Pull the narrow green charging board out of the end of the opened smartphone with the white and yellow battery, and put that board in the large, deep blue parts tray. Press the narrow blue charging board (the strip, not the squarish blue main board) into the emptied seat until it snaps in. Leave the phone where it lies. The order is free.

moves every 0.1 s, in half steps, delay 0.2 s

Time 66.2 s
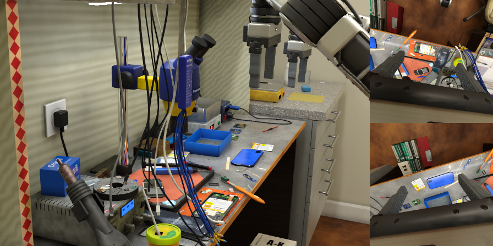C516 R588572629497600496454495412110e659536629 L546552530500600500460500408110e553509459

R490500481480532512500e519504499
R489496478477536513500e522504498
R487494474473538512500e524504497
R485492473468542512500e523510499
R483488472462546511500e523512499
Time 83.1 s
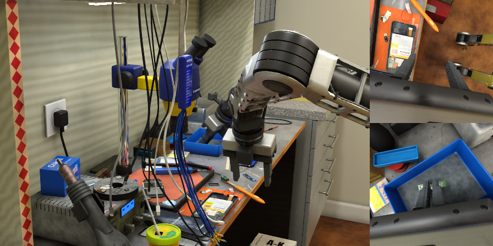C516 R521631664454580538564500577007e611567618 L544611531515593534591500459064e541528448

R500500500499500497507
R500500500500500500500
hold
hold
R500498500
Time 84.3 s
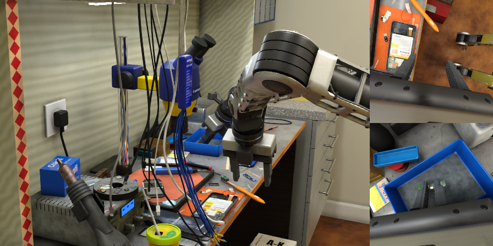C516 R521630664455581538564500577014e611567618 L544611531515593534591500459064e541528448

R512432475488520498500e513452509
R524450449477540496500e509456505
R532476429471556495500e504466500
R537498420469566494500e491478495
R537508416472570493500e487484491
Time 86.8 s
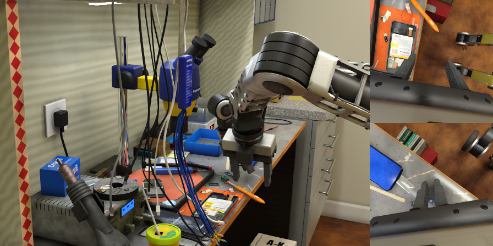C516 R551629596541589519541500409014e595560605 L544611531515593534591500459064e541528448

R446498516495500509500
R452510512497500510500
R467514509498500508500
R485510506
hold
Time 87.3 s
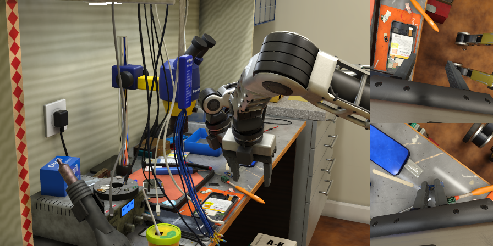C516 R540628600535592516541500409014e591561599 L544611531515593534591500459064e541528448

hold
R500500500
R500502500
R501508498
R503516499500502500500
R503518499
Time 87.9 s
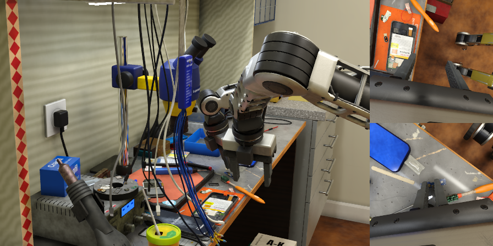C516 R539629600534593515541500409014e591562598 L544611531515593534591500459064e541528448

R500514500
R500512500
R500512500
hold
hold
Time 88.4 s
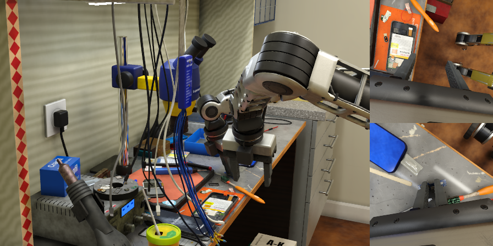C516 R540633600534593515540500408014e591564597 L544611531515593534591500459064e541528448

R500508500500500500486
hold
L500500500
hold
hold
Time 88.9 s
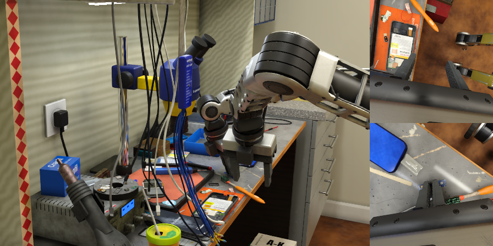C516 R539633600534593515540501408007e590564597 L544611531515593534591500459064e541528448

hold
R505492498
R511474497
R526450489501506503500e524458536 Le500500500
R538440480502516505500
R529452468507542513500
R507472458510566519500
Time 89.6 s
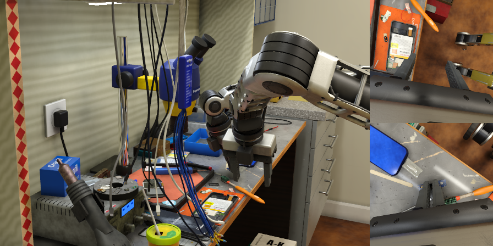C516 R542628599534593515539501408007e593560602 L544611531515593534591500459064e541528448

R491488454512578520500
R486496456509580521500e503492504
R483502456507582520500e505490503
R481502460506582519500
R480500457503582515500 L500500500
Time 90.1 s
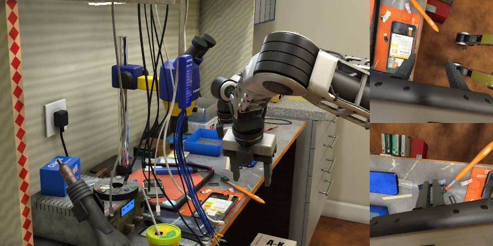C516 R544621588524597507482511402007e598555608 L544611531515593534591500459064e541528448

R480500457501582514500
R480504457498582512500
R479502459496584511500e500496500
R482502458493584508500
R482500458492582507500
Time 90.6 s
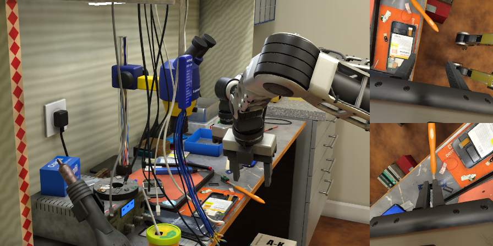C516 R539621577511599496419506442007e598555608 L544611531515593534591500459064e541529448

R482504458490582506500
R480506457488582505500
R480520457487572502500e494508494
R483532461488558500500e490510490
R488536473494534499500
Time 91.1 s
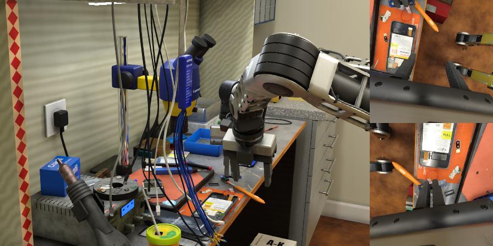C516 R534622566497599485401499514007e598555608 L544611531515593534591500459064e541529448

R493532484497512501500
R497518494
R499506497500500500500
hold
hold
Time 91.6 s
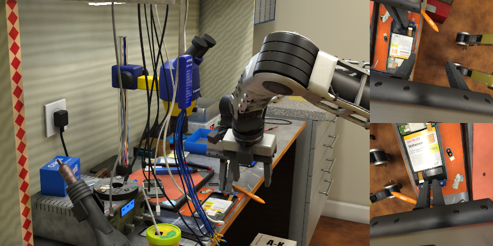C516 R531629559492598481409501541007e596558605 L544611531515593534591500459064e541528448

R498502499
R496504495500498500500
R496506491
R496504491
R497504494
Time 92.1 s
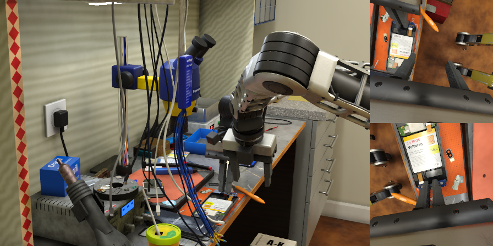C516 R530630559492598481408501540007e595559605 L544611531515593534591500459064e541528448

R498504495
R500504496494500503500
R501504498485500506500
R499504502480500507500
R501504503481500510500
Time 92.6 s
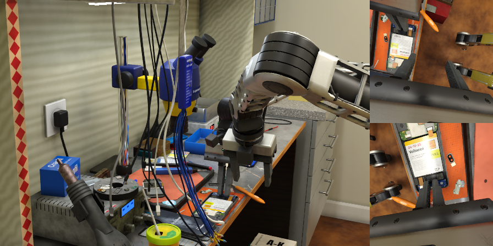C516 R530631557492598480408501540007e595560604 L544611531515593534591500459064e541528448

R502506501487500507500
R502510501492500502500
R502514501
R502518501
hold
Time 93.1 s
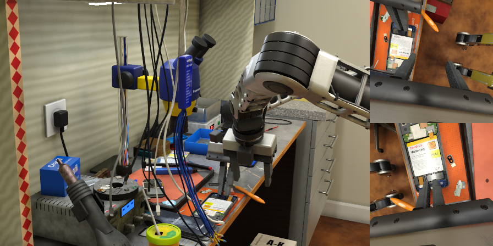C516 R530632557486593466408500540007e600564609 L544611531515593534591500459064e541528448

hold
R504512502
R502508501
R502502501
R502498501
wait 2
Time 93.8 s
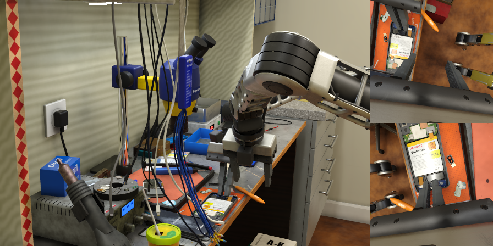C516 R530632557485593465408501540007e600564609 L544611531515593534591500459064e541528448

hold
R500498500500500500510
R499498502500500500503
R497500501
hold
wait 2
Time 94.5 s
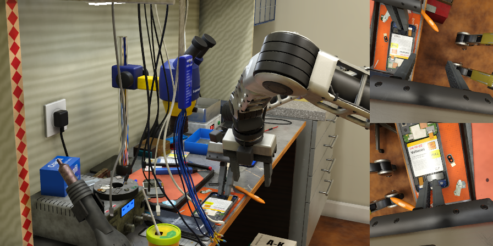C516 R530631557486593465408501540007e600564609 L544611531515593534591500459064e541528448

hold
hold
R502494501
R501486503
R503470511
R512458516e517470519
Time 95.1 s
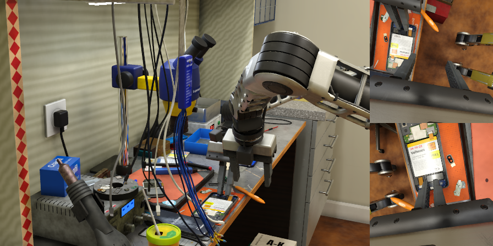C516 R530631557486593465408501540010e600564609 L544611531515593534591500459064e541528448

R534446512
R559438505
R572436501
R573444499
R557458497
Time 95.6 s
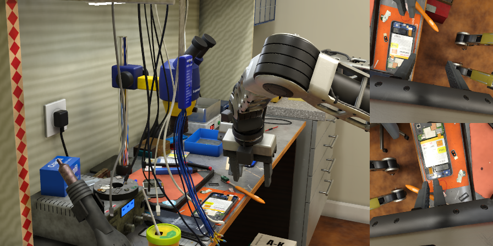C516 R537619560485593465408501540010e606557615 L544611531515593534591500459064e541529448

R538472498
R519486499
hold
hold
hold
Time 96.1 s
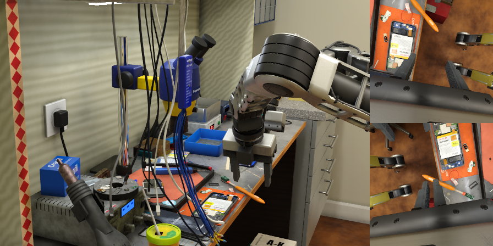C516 R550609559486593466408501540010e615551621 L544611531515593534591500459064e541529448

hold
hold
hold
hold
hold
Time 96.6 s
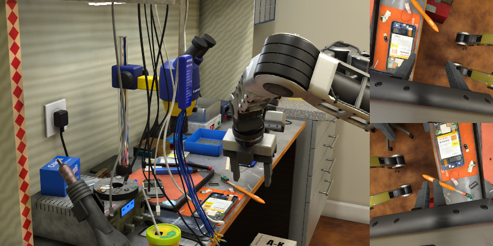C516 R550609559486593465408501540010e615551621 L544611531515593534591500459064e541529448

hold
hold
hold
hold
hold
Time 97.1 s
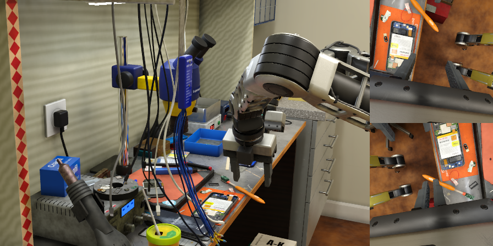C516 R550609559486593465408501540010e615551621 L544611531515593534591500459064e541529448

done
